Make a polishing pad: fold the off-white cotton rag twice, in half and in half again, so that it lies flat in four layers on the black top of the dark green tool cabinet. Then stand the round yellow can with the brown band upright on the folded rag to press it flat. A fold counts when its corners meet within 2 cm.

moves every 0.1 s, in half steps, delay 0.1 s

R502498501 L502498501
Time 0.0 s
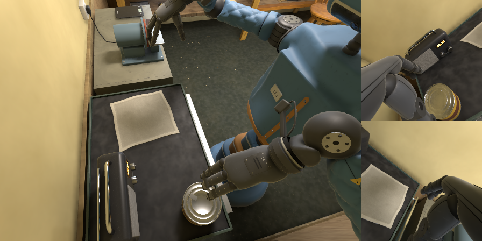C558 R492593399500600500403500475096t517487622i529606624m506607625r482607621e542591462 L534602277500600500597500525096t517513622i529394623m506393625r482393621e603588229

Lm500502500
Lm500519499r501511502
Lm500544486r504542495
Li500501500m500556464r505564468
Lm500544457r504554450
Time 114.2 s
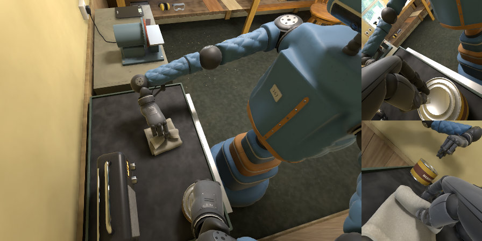C558 R487656333514593465542462418000t516545622i526569624m506544566r487542559e535609397 L523626266500600500490500401000t513458622i524450625m506456569r487459561e590595237

Rt501467500i501513501m500500506r500500506
Rt500484500i501507501m500501505r500499504
Rt500495500
Ri500499500r500499501
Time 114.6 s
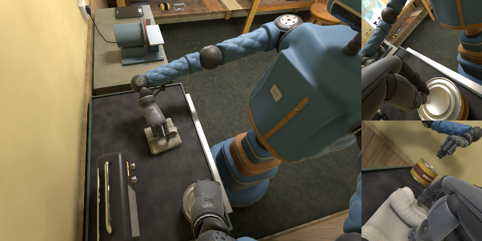C558 R487656333514592465542462418035t517511624i527581625m506544574r487541566e535609397 L523626266500600500490500401000t513458622i524450625m506456569r487459561e590595237

hold
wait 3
R504496508501500503500
R500494517502502505500
R502492524504504508500
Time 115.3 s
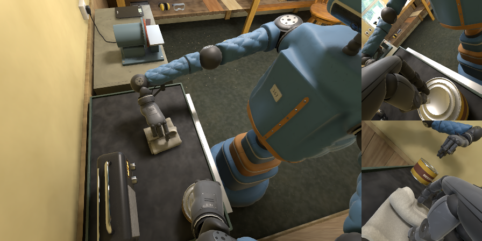C558 R487656333513593465543463417033t517512624i527580625m506544575r487540567e535609397 L523626266500600500490500401000t513458622i524450625m506456569r487459561e590595237

R501494532504506508500
R500492530504506508500
R498492525504504508500
R496492524506504508500
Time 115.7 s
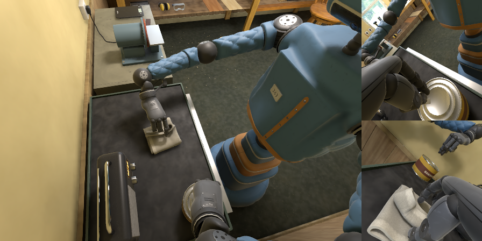C558 R485655339506595468541469415033t517512624i527580625m506544575r487540567e533614412 L523626266500600500490500401000t513458622i524450625m506456569r487459561e590595237

R494494530506504508500e494490528
R492494533506504506500
R491492533507504505500
R491488531507504505500
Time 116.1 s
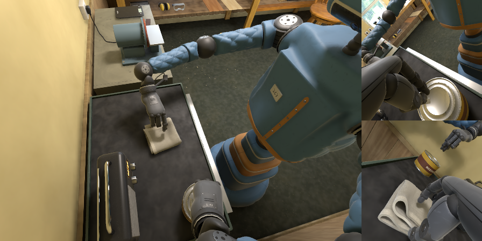C558 R483655345500596473540475412033t517512624i527580625m506544575r487540567e533613420 L523626266500600500490500401000t513458622i524450625m506456569r487459561e590595237

R491482531505504504500
R491470533505506504500
R492456535503508503500
R493450544504512501500
